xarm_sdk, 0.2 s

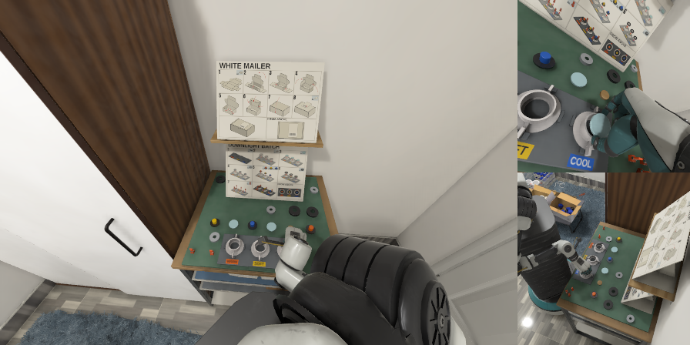R 204 -364 68, 0 0 -100, 53 -85 0, 25, tips 15 19 124, 15 74 125, 6 45 63, -10 42 56, -22 41 51. Base. Head -43 42. Camera 50 -61 754, 55 -50 -67, -68 -73 0
arm.set_servo_cartesian([203.6, -364.3, 67.6, 179.8, 0.1, 32.1])
arm.set_gripper_position(223)
arm.move_thumb(14.7, 19.2, 124.2)
arm.move_index(15.1, 73.7, 125.1)
arm.move_middle(6.2, 45.0, 63.1)
arm.move_ring(-9.7, 42.0, 56.1)
arm.move_little(-21.7, 41.1, 51.2)
base.move(0.0, 0.0, 0.0)
head.move(-42.9, 41.9)

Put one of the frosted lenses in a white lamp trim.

arm.set_servo_cartesian([204.0, -364.0, 62.5, 179.8, 0.1, 32.1])
arm.set_gripper_position(86)
arm.move_thumb(16.2, 30.6, 122.3)
arm.move_index(16.3, 62.6, 123.1)
arm.move_middle(6.2, 45.0, 63.0)
arm.move_ring(-9.8, 41.8, 56.4)
arm.move_little(-21.1, 40.3, 51.9)
base.move(-0.2, 0.1, 0.0)
